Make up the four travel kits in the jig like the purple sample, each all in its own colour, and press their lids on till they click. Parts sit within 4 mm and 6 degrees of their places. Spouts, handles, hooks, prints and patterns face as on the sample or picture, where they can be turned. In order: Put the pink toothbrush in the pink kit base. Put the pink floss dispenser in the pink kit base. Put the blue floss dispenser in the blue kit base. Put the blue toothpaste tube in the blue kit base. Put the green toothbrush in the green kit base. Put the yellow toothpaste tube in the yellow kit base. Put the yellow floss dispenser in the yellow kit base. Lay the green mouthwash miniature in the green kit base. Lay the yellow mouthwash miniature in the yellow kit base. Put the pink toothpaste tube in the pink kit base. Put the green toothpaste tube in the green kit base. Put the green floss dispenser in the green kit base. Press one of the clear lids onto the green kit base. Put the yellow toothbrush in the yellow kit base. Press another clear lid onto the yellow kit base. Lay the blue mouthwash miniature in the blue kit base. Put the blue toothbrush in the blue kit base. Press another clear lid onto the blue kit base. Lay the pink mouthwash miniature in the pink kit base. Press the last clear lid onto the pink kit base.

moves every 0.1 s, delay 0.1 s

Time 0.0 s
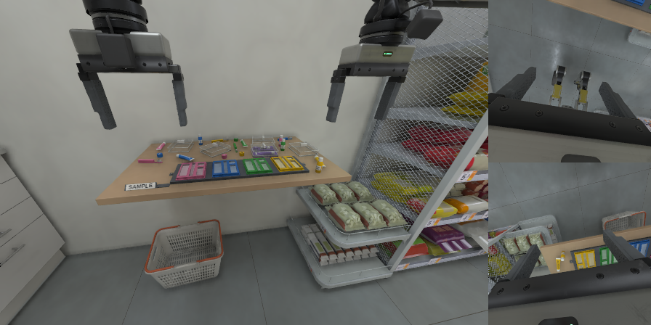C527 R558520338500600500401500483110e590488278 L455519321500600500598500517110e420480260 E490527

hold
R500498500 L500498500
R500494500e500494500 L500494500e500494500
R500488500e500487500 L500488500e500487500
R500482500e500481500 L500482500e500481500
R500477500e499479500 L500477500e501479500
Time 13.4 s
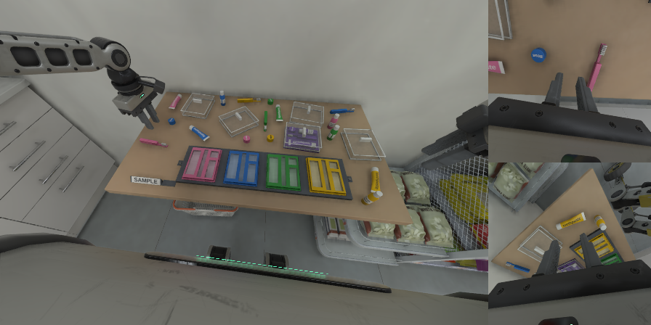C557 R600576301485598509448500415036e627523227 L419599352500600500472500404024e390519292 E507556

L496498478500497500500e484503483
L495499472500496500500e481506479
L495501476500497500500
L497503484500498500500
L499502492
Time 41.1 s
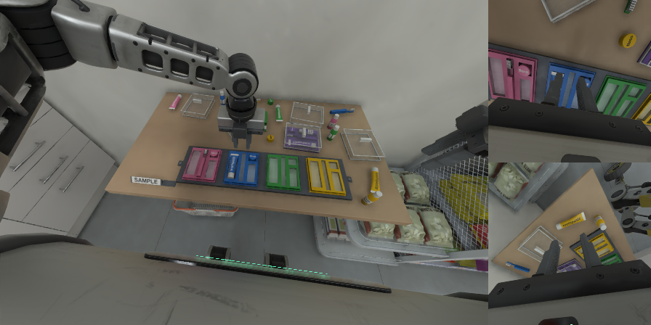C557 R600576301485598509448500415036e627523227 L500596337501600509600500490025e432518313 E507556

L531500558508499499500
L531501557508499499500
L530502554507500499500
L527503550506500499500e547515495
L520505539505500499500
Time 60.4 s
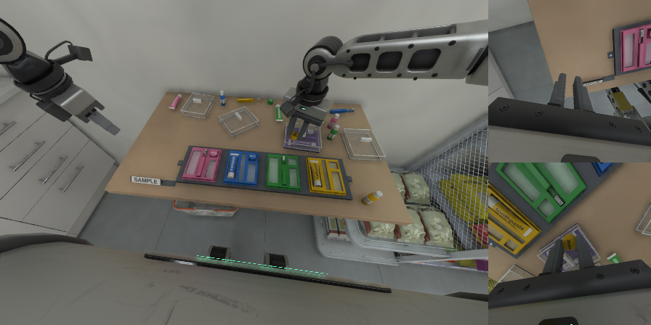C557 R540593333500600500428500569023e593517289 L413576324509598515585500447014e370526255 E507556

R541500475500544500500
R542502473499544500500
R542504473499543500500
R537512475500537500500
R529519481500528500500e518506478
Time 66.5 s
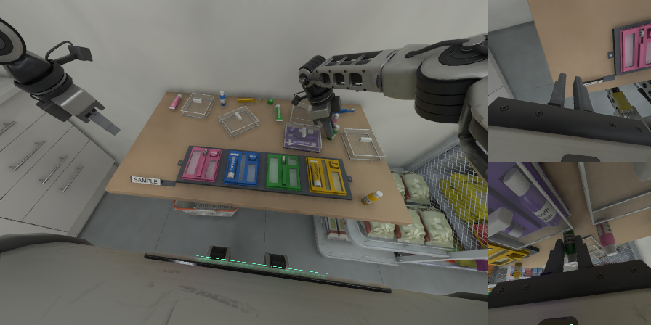C557 R573602348552582475542500591020e569528300 L413576324509598515585500447014e370526255 E507556

R491469491486488510500
R481471480478481518500
R472478469472475525500
R468486465470471530500
R468493465470470532500
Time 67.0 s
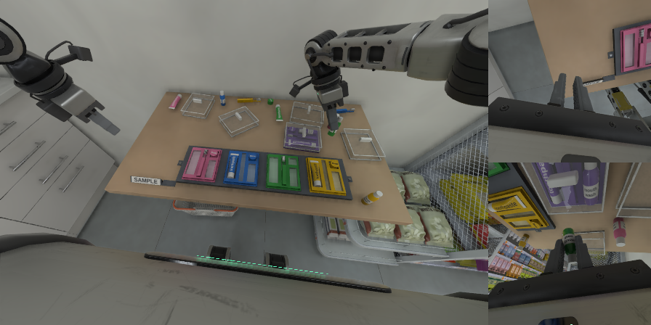C557 R563589338537584460505541591020e575521298 L413576324509598515585500447014e370526255 E507556

R469498466472471535500
R470500466475472537500e505506499
R470501467478473539500e505506499
R469502466479474540500e504509499
R467507465481475542500e505518498
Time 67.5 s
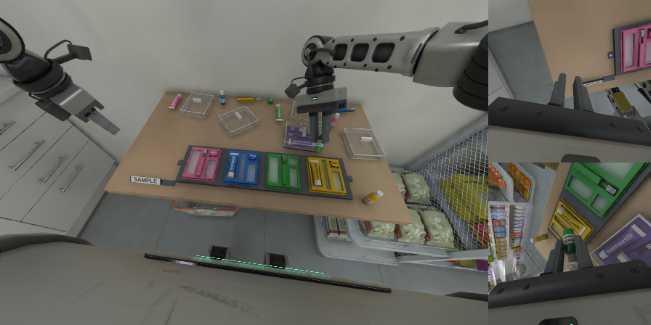C557 R547588320511575435430552549020e578526297 L413576324509598515585500447014e370526255 E507556

R468513465484477543500e505526497 Le500502500
R474521472488482538500e503531497
R482526481491487529500
R490524490495493516500
R497516497498498506500
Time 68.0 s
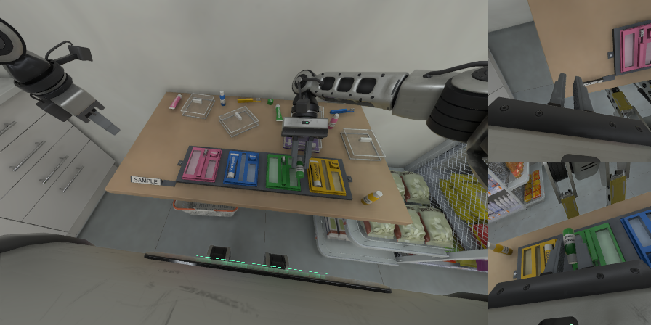C557 R534597305492558419401503512020e578540296 L413576324509598515585500447014e369526255 E507556

R500508499
R501503500500500500500
hold
R500500500
hold
R500501500501500500500
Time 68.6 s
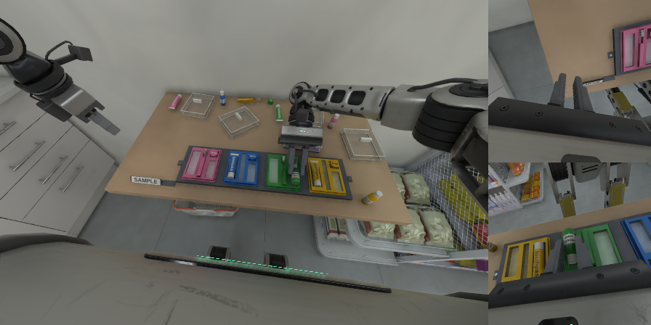C557 R533600305491557418401500511020e577541296 L413576324509598515585500447014e370526255 E507556

R500502501
R500503501
R500505500
R500505499
R500505500
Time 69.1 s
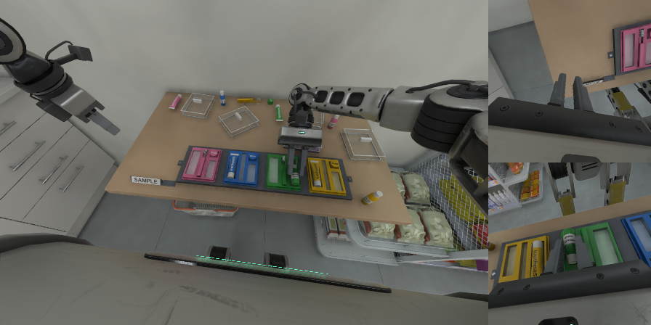C557 R534602305491558419401500511020e577542296 L413576324509598515585500447014e370526255 E507556

hold
hold
hold
R500500500500499500504
hold
R500500500500500500500
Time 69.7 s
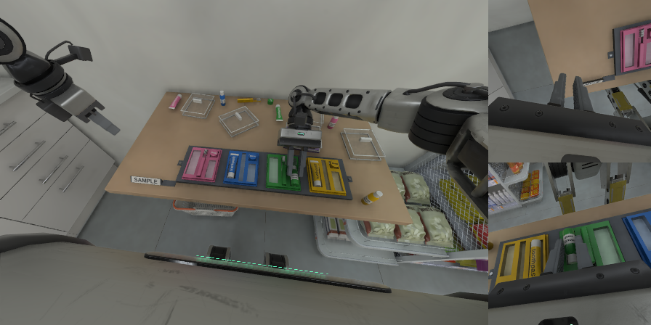C557 R533603305492558419401500510024e576542296 L413576324509598515585500447014e370526255 E507556

hold
R500497500
R500492500
R503482499502503499500
R508471498504507497500
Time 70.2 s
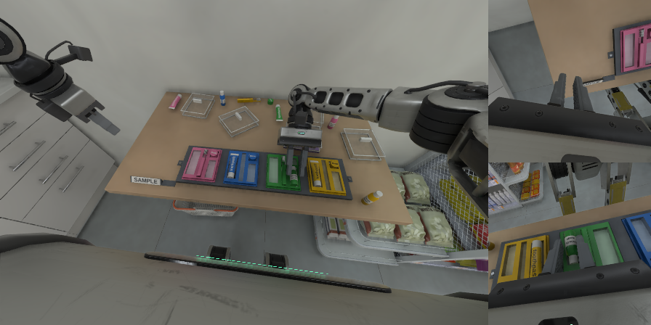C557 R534599305491558419401501512024e579540296 L413576324509598515585500447014e370526255 E507556

R521468495507514495510
R537473490510522493500e562468467
R548481486511529493500 Le500499500
R551489485510533494500
R550495486508534496500
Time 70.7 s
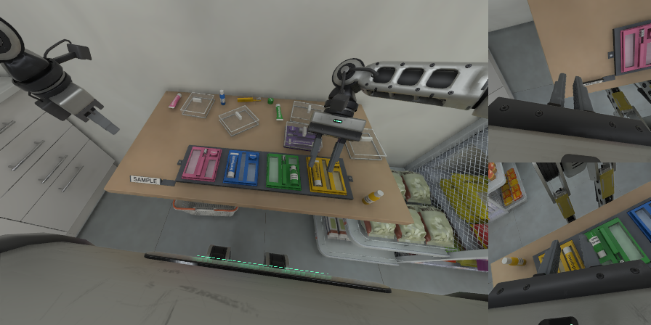C557 R553587300468573440415505553034e609526276 L413576324509598515585500447014e369526255 E507556

R549500486506534498500
R550500486504535501500
R553501485502535504500
R550505486500531505500
R543511488498525505500
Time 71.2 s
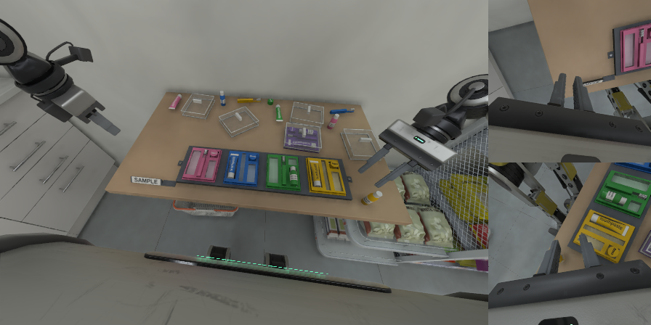C557 R577587293440575472458500591034e627527238 L413576324509598515585500447014e369526255 E507556

R531514492498517505500
R517515495499510503500
R506511498499505501500
hold
R500501500500500500500
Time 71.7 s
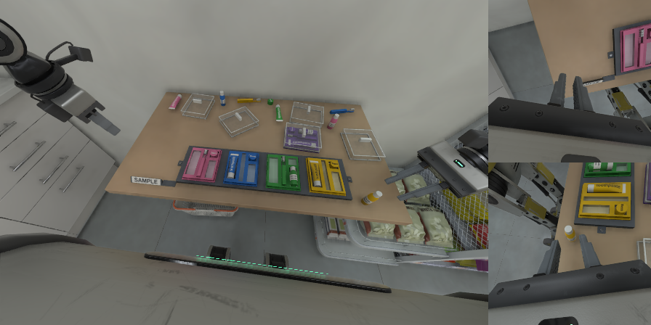C557 R589594290431571486480500598034e627529231 L413576324509598515585500447014e370526255 E507556

hold
hold
R497505500
R494510500500501500500
R491515499
R490517498500502500500
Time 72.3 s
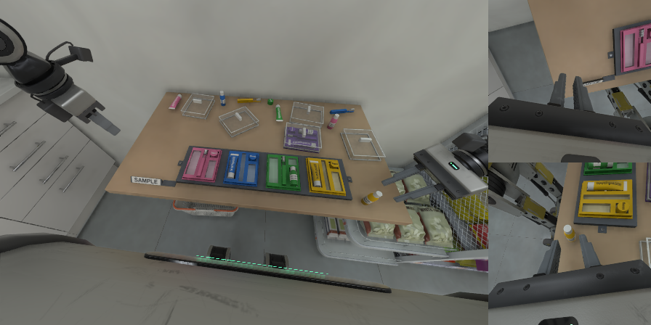C557 R587596290431571486481500598034e627529231 L413576324509598515585500447014e370526255 E507556

R491517498
R492515498
R494511499
R496507499
R498503500
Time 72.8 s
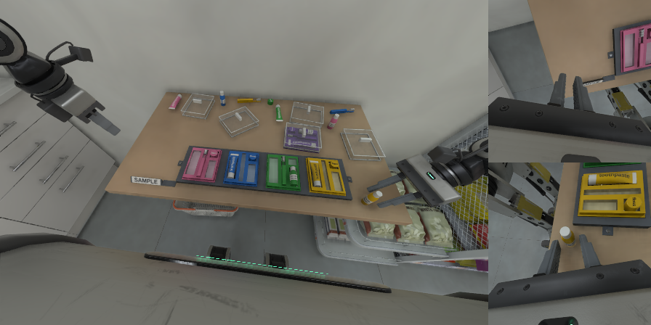C557 R583604289431571487482500598034e627530233 L413576324509598515585500447014e370526255 E507556

hold
hold
R500500500500500500484
hold
hold
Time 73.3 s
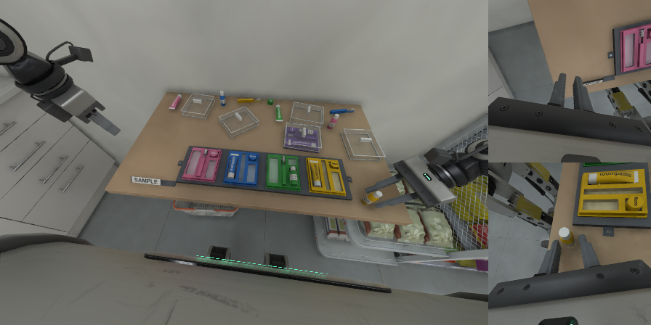C557 R582605289431571487482500598020e627530233 L413576324509598515585500447014e370526255 E507556

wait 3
R500494500499501500500
R499489500495503498500
R496487503485509492500
R492487506474516485500
R489490508467521479500e497493530
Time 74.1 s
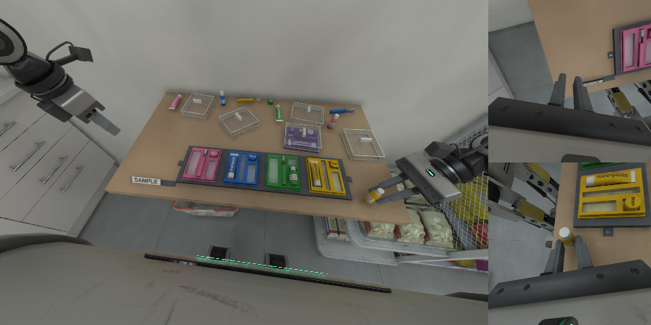C557 R581600290435574483492516598020e627529236 L413576324509598515585500447014e369526255 E507556

R487493509464525475500e494491540
R486496510464528472500e490491545
R486497509465530469500e484490547
R486498509467531466500e480488549
R486499510469531463500e474488551
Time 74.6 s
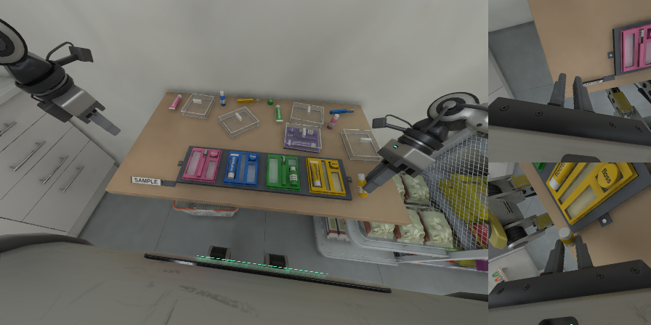C557 R574597294460581457554559560020e620524259 L413576324509598515585500447014e369526255 E507556

R485500510472530461500
R484500510474529460500
R485502510479525462500
R486504509484521466500
R490507506490513478500
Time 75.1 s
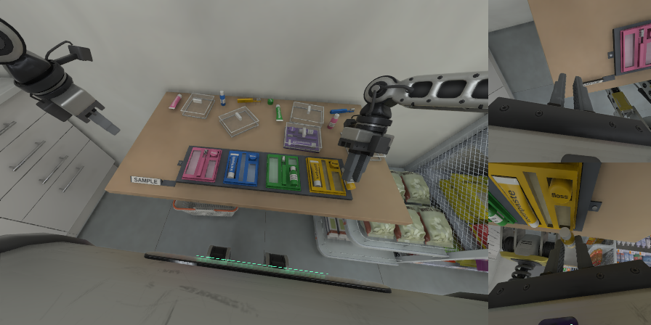C557 R566598300490573432599509495020e602521283 L413576324509598515585500447014e370526255 E507556

R496510502496506490500
R499509500
hold
R500500500500500500500
hold
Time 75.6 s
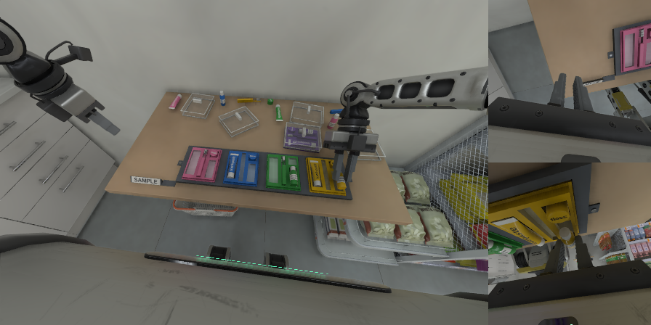C557 R564601301493571430599500490020e598523286 L413576324509598515585500447014e370526255 E507556

hold
R500501500
R499502500
R499503500499500500500
R500504500
R500505500
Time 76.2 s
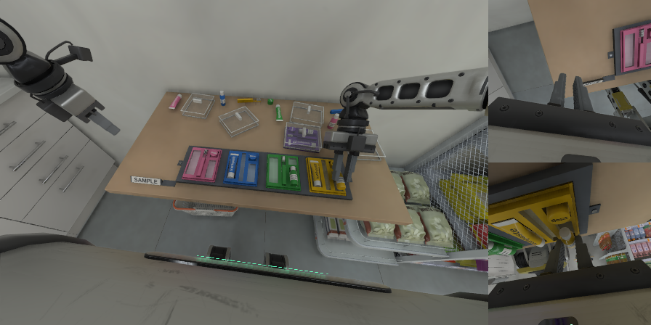C557 R564602301493570429599500490020e598524287 L413576324509598515585500447014e370526255 E507556

R500505500
hold
hold
hold
R500500500500500500504
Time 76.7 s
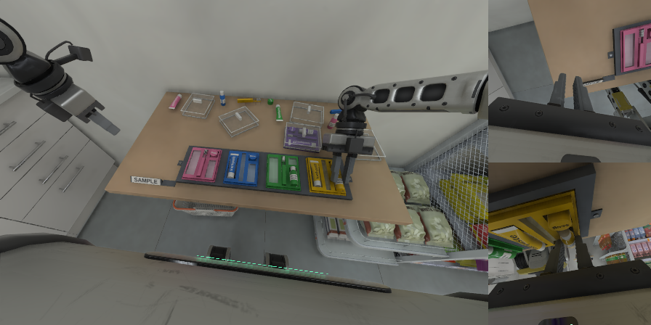C557 R564603301493570429599500490020e597525287 L413576324509598515585500447014e370526255 E507556

hold
hold
hold
R500497500 L501500503
R500490500 L502500510501499500500
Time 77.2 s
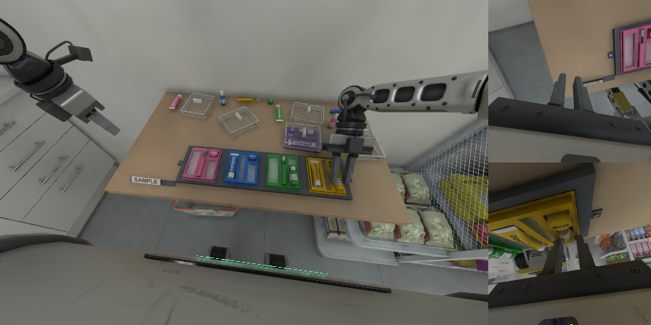C557 R564603301493570429599500490024e597525287 L413576324509598515585500447014e370526255 E507556

R501480500502505496500 L503500521502498500500
R503470500507515488500e518478483 L506500536503496499500e509491527
R508464500511525481500e527474472 L508500549504495499520e513488537
R514464500514533477500e531477463 L510499558506493499500e516488542
R519469501515539476500e531482459 L511502562507491498500
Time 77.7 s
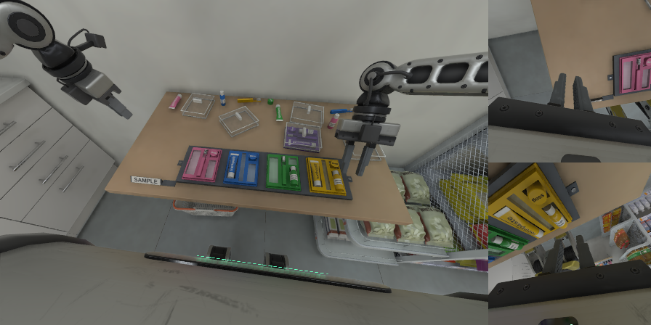C557 R568587301490582444588480457024e608514276 L416576345509597521589502454034e375521271 E507556

R523475501515543478500e529488456 L511504564508491497500
R527481500514545481500e528497453 L510507565509491497500
R530486500514546484500 L510511564509490497500
R532490501514547488500 L511517562508490497500
R533493501513548492500 L510525559508491497500
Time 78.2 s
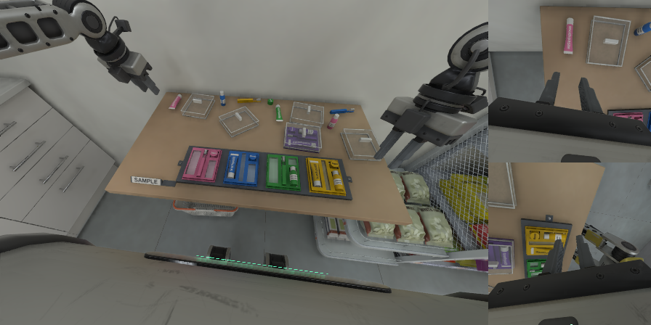C557 R584577301486598483510484402024e623513250 L422582382509592537596502472034e390522292 E507556

R534495500512547495500 L508533550508493497500
R534496500511542498500 L506540537507494497500
R530497500509534500500 L504538523505495498500
R523499500506523501500 L502529511503497499500
R515501500503513501500 L500517503502498499500e503506501
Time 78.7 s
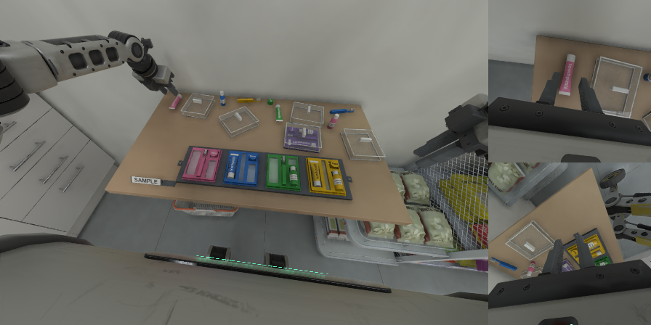C557 R598576301485599507452499412024e627523228 L425598396509589545598500481034e403533303 E507556

R507500500501506500500 L499508500
hold
hold
R499501500500499500500
hold
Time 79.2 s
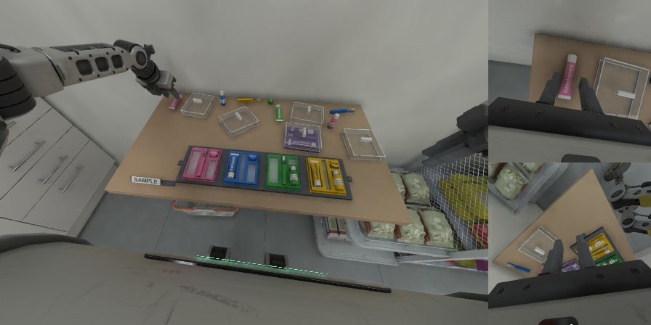C557 R600576301485598509448500415024e627524227 L425600396509588546598500482034e403533303 E507556

R500500500
L500503501
L500508504
L501512506
L502514507
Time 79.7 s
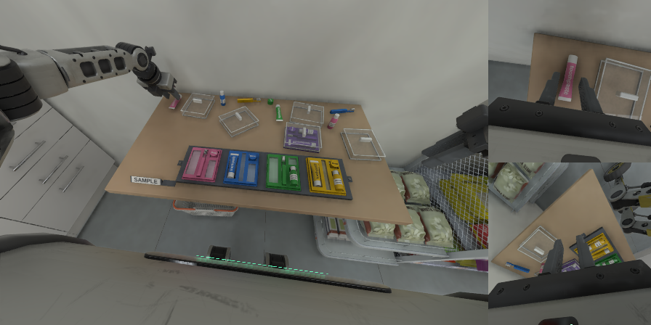C557 R600576301485598509448500415024e627524227 L425603397509588546598500482034e405535304 E507556

L501512506
L501509504
L500504502
L500502501
L500500501
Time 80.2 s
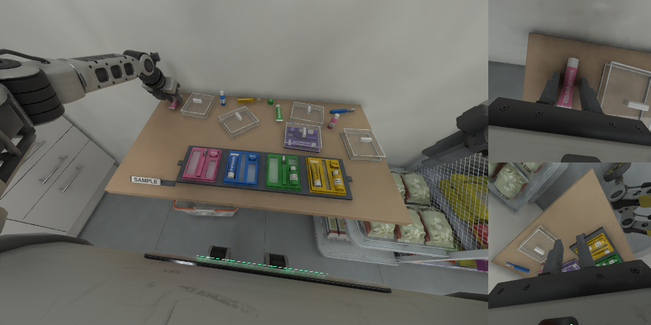C557 R600576301485598509448500415024e627524227 L425607399509588546598500482034e409538305 E507556

hold
L500499500500500500484
hold
hold
hold
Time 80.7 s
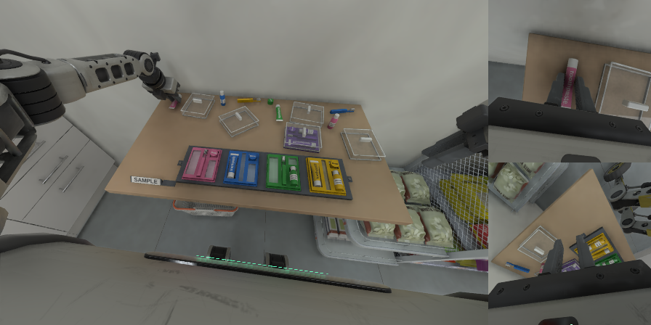C557 R600576301485598509448500415024e627524227 L425607399509588546598500481020e409538305 E507556

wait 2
L499495498
L500488495499503502500
L503477488497512506500
L507470480494522511500
L512472470492532515500e487475494
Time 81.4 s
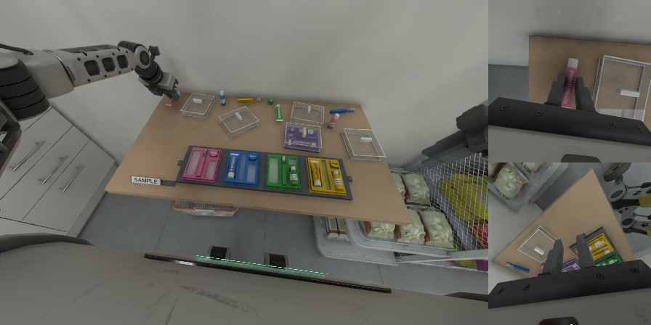C557 R600576301485598509448500415024e627524227 L427597393508592539591509460020e404532304 E507556

L516481461490538517500
L517489457489541516500
L517494457488543514500
L516497459488544511500
L516500460487544509500e499492498
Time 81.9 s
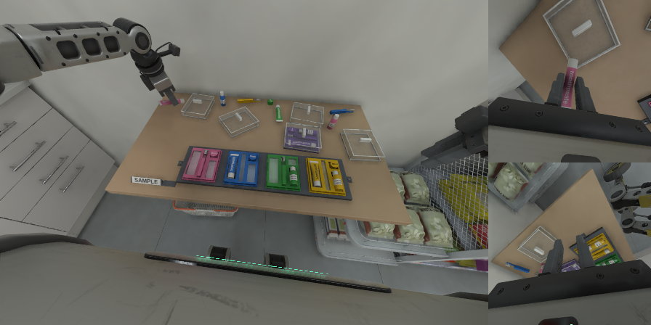C557 R600576301485598509448500415024e627524227 L436592371505599515533513407020e399525300 E507556

L516501462487544507500
L516500463487545505500
L516500463487545502500
L515500463486544500500
L515500462486544498500e504500503
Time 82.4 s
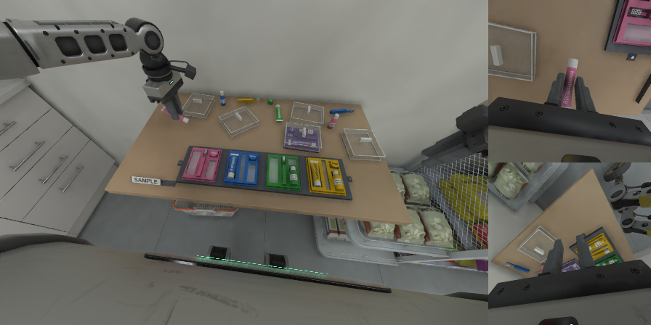C557 R600576301485598509448500415024e628524227 L443592353501600492461493408020e400524301 E507556

L516500462486544496500e504498502
L516500460486543493500
L516500459485543491500
L517501457485542489500
L518505455485541488500
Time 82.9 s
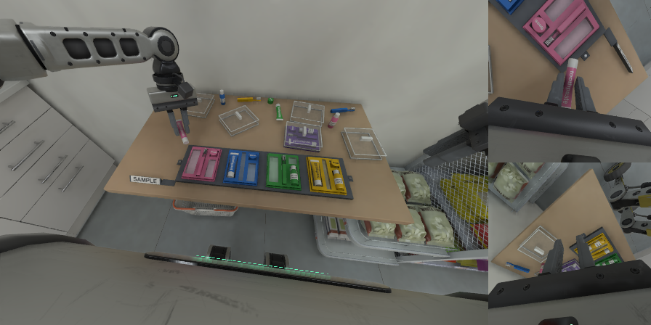C557 R600575301485598509448500415024e628524227 L452591331497594467406486468020e401525302 E507556

L516512459486535487500e506510504
L513519468489528489500
L507520482493516493500
L502516494497506497500
L500508500
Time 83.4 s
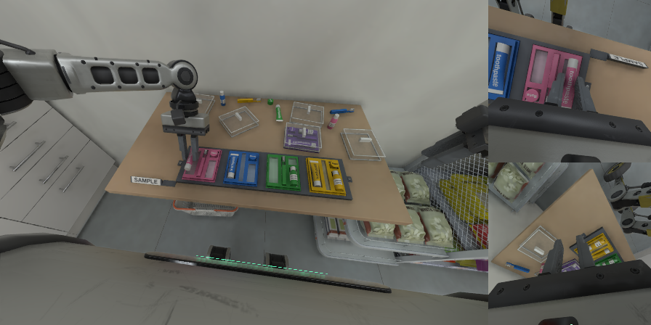C557 R600576301485598509448500415024e627524227 L457601317495588453401500511020e404531303 E507556

L500503500
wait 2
L500501500
L501502500
L501503500
L500504500
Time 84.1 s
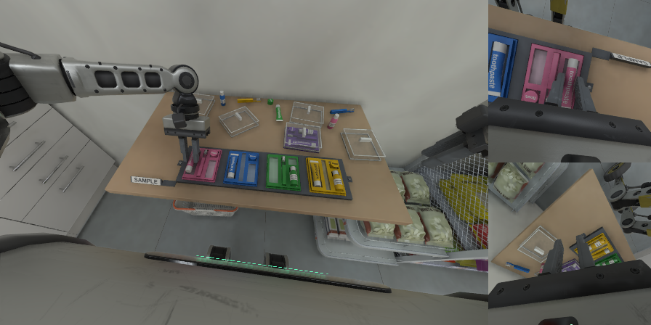C557 R600576301485598509448500415024e627524227 L458602317495588453401500511020e404532304 E507556

L499505500
L500505500
hold
L500501500
hold
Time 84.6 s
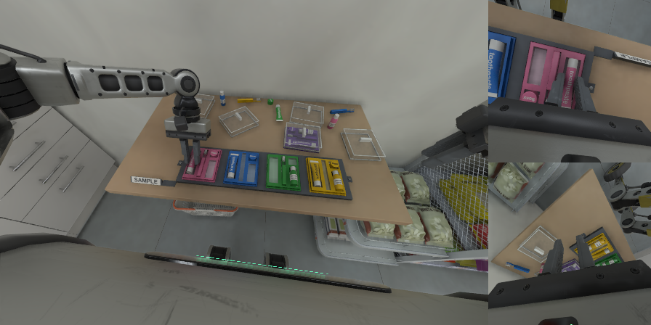C557 R600576301485598509448500415024e627524227 L458604317495588453401500511020e404533304 E507556

hold
L500500500500500500506
hold
hold
hold
L500496502
